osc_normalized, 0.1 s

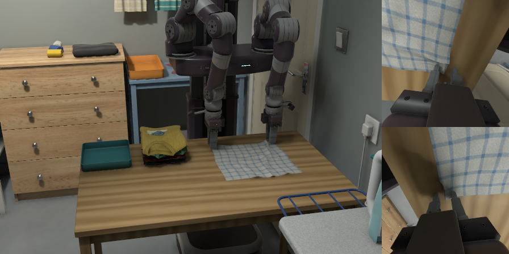R 239 -93 20, -2 -1 -100, 100 0 -2, 30. L 242 164 21, -4 0 -100, -100 0 4, 30. Base. Camera 1879 -498 792, -91 17 -38, 19 98 -1

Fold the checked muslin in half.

[-0.034, -0.003, 0.001, -0.013, 0.022, 0.001, 0.26, -0.034, 0.005, -0.002, 0.005, 0.031, 0.000, 0.27, 0.000, 0.000, 0.000]
